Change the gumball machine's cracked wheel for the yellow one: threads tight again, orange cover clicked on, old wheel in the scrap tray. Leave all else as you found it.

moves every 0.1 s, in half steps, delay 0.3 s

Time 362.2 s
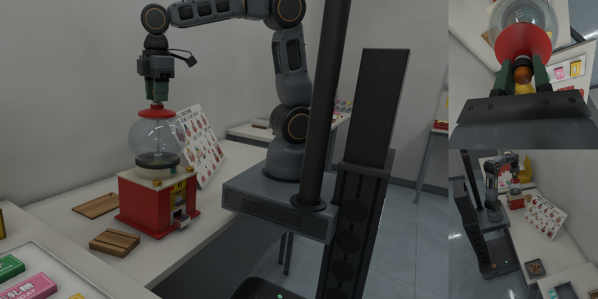C517 R453527454500600500565500424031e535465469

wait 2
R500502500500542500500
R500502500500586500500
R500502500500604500500
R500502500500604500500
R500502500500606500500
R500502500500606500500
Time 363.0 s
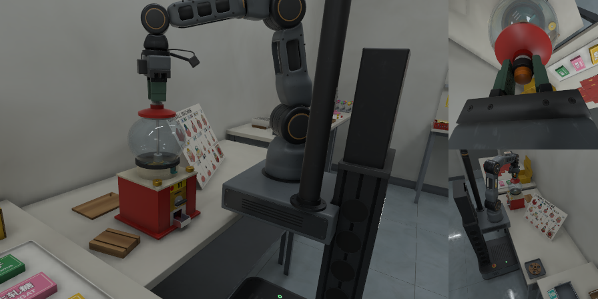C517 R453527454500600500531500405031e535465469

R500500500500606500500
R501500498500604500500
R500500497500606500500
R500500497500606500500
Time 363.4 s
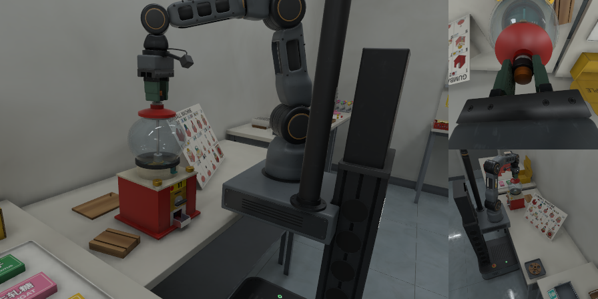C517 R453527454500600500456500410031e535465469

R500500497501606498500
R500500497503604500500
R500500497503604500500
R498500499501606498500
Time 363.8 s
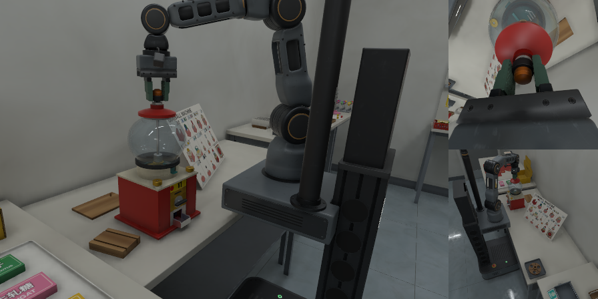C517 R453527454500600500406500466031e535465469

R498500499501606498500
R497500498501606498500
R497500498501604498500
R497500498501598498500
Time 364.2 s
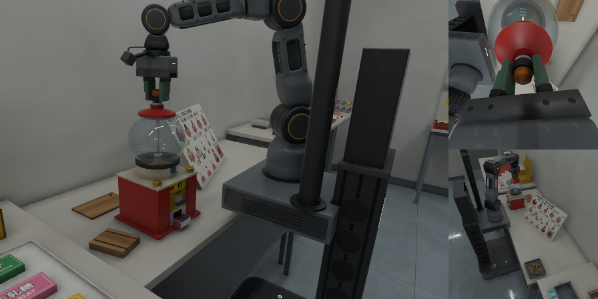C517 R453527454500600499409500540031e535465469

R497500498501564498500
hold
hold
hold
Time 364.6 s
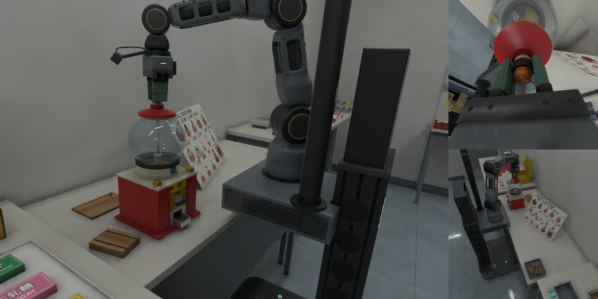C517 R453527454499600500458500591031e535465469

R497500498501500498513
hold
hold
hold
hold
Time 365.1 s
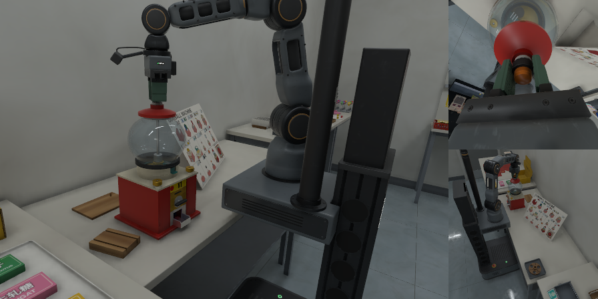C517 R453527454500600500462500593031e535465469

hold
R500500500500474500500
R500500500500430500500
R502500501498398499500
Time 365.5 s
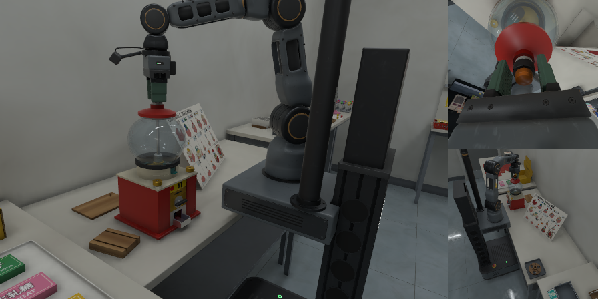C517 R453527453500600500462500592044e535465469

R500500500498386499500
R499500502498386499500
R500500500499384502500
R500500500499386502500
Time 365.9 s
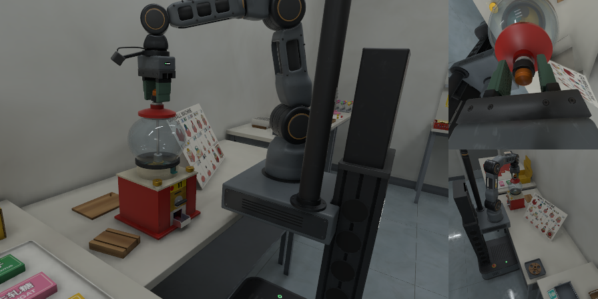C517 R453527454500600500420500560044e535465469

R500500500498386499500
R500500500500384497500
R500500500500384500500
R500498500499384502500
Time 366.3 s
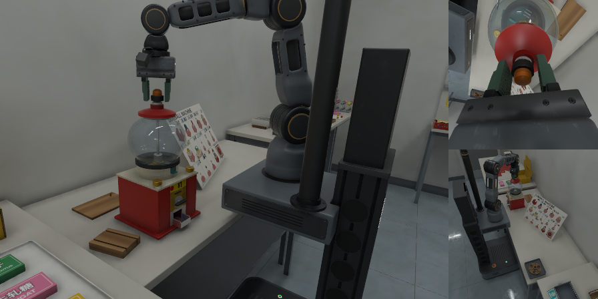C517 R453527454499600500402499481044e535465469

R502500501500386500500
R500500500498386499500
R500500500498384499500
R499500502500386500500
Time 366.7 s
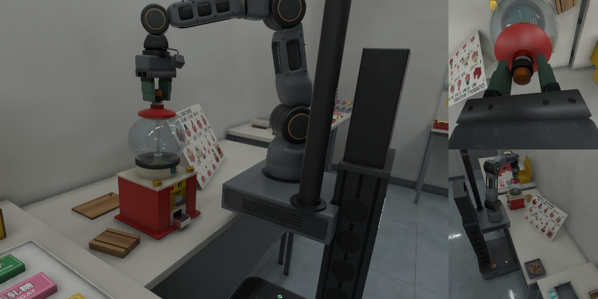C517 R453527453500600500449500414044e535465469

R500500500500386500500
R500500500500384500500
R500500500500386500500
R502500501500386500500
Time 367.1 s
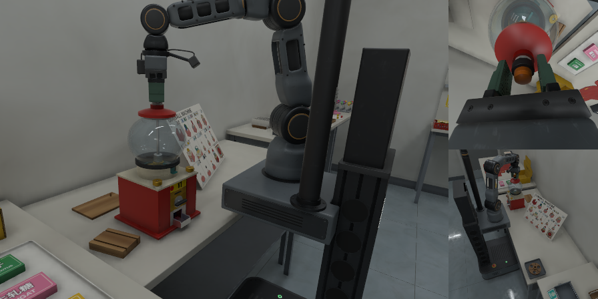C517 R453527454500600500530500405044e535465469

R500500500498386499500
R500500500498386499500
R500500500500384500500
R500500500500386500500
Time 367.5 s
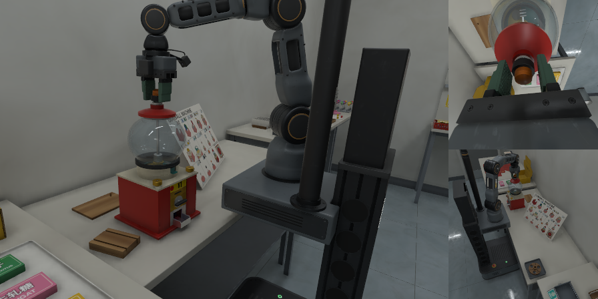C517 R453527454500600500591500458044e535465469

R500498500500386500500
R500500500498386499500
R502500501498384499500
R500500500500384500500
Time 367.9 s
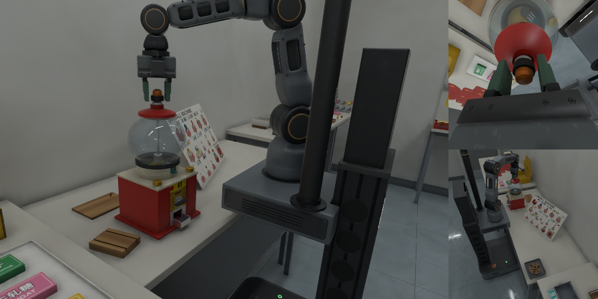C517 R453527454500600500592500539044e535465469

R500500500499386502500
R500500500500410500500
R499500502500456500500
R500500500
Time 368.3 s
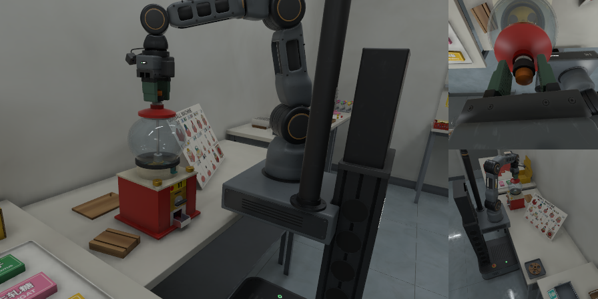C517 R453527453500600500532500595044e535465469

hold
R502500501500500500460
R500500500500500500460
R500500500500500500460
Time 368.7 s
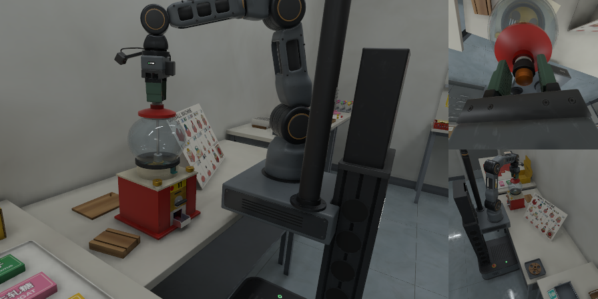C517 R453527454500600500502500600044e535465469

hold
R500500500500500500464
hold
R500500500500526500500
R500500500500570500500
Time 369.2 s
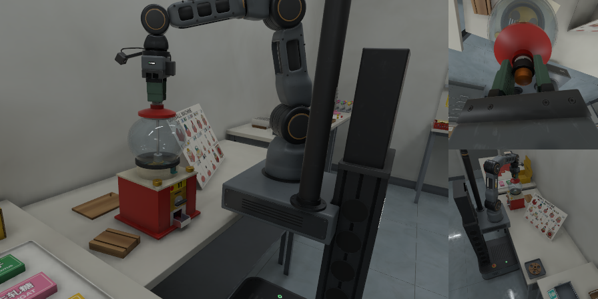C517 R453527454500600500502500600033e535465469

R500500500500602500500
R498500499500612500500
R498498499500614500500
R498498499500616500500
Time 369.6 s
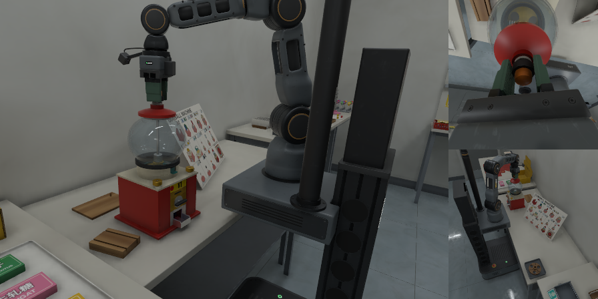C517 R453527454500600500525500597033e535465469

R500498497502616501500
R500498497502616501500
R498498499500614500500
R498498499500614500500
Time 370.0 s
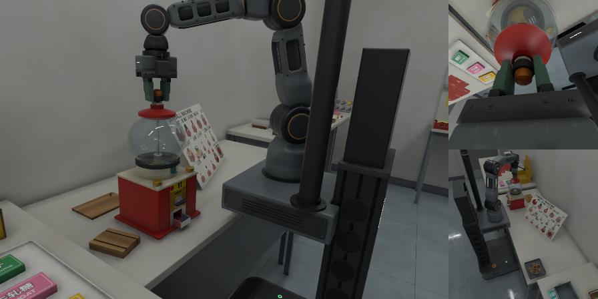C517 R453527454500600500588500548033e535465469

R498498499503616500500
R498498499503616500500
R498498499502614501500
R497498498502614501500
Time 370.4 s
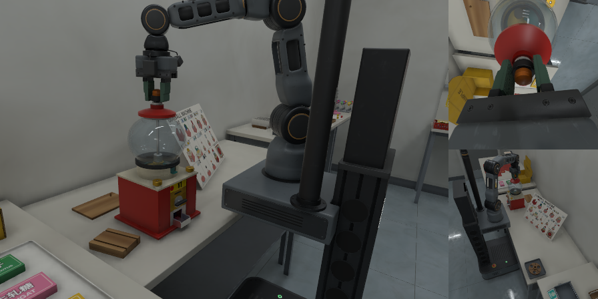C517 R453527454500600500594500466033e535465469

R497498498502614501500
R497498498502614501500
R497498500502616501500
R497498500502614501500
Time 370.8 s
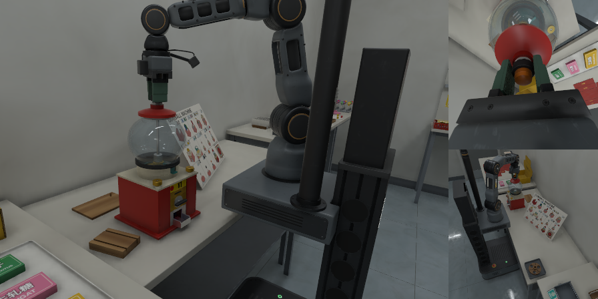C517 R453527454500600500538500407033e535465469

R497498500503614500500
R497498500503614500500
R497498500503614500500
R497498500503616500500
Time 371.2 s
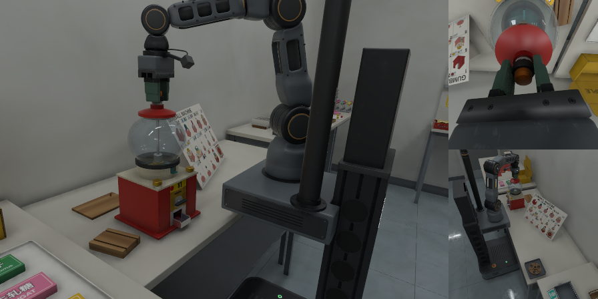C517 R453527454500600499457499410033e535465469

R497498500503614500500
R497498500503614500500
R500498500501616498500
R500498500501616498500
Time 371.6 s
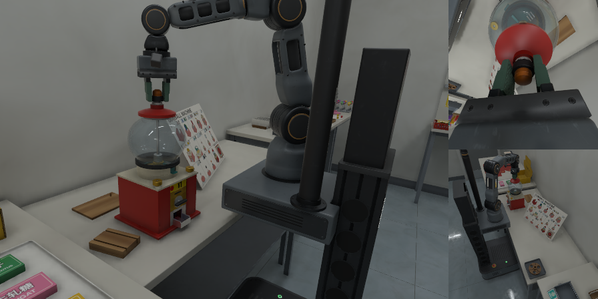C517 R453527454499600499404499472033e535465469

R500498500501614498500
R500498500501614498500
R500498500501590498500
R500496500501546498500
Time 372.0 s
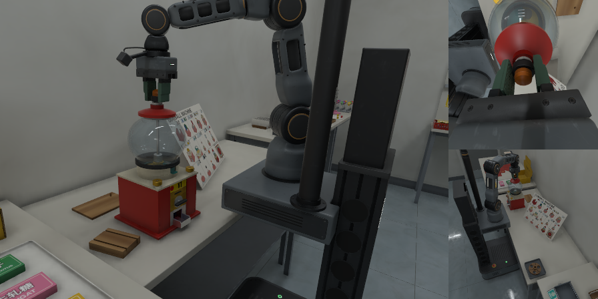C517 R453527454499600500415500553033e535465469

hold
R500496500500502500500
hold
hold
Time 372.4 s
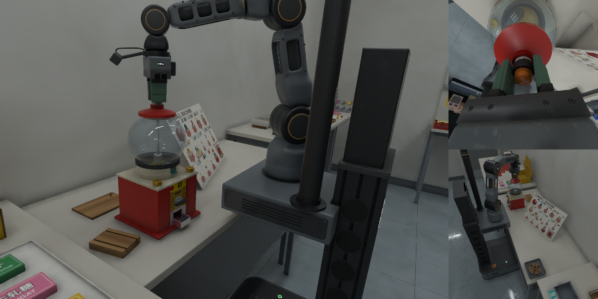C517 R453527454500600500460500592033e535465469

hold
hold
R500494500
hold
hold
R500494500500500500511
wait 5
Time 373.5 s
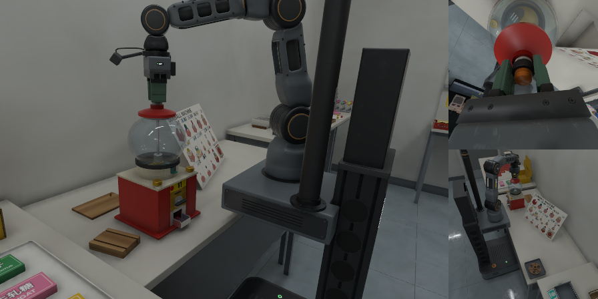C517 R453527454500600500461500592033e535465469

R500500500501476498500
R500500500498430499500
R500500500498398499500
R500500500500388500500
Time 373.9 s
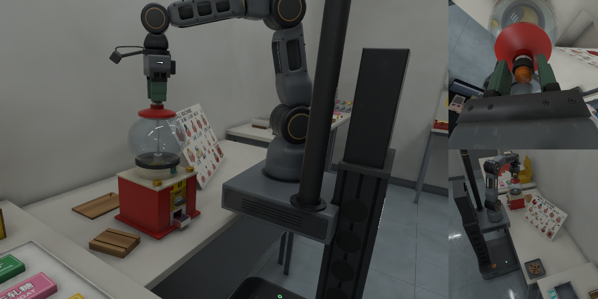C517 R453526454499600500461500592044e535465469

R500500500500386500500
R500500500498384499500
R502500501498386499500
R500500500500384500500
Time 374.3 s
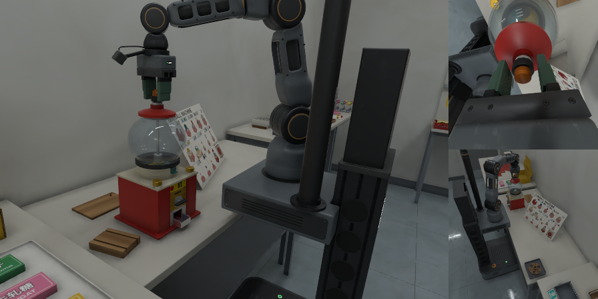C517 R453526454500600500414500551044e535465469

R500500500500386500500
R500500500498386499500
R500500500498384499500
R500500500498386499500
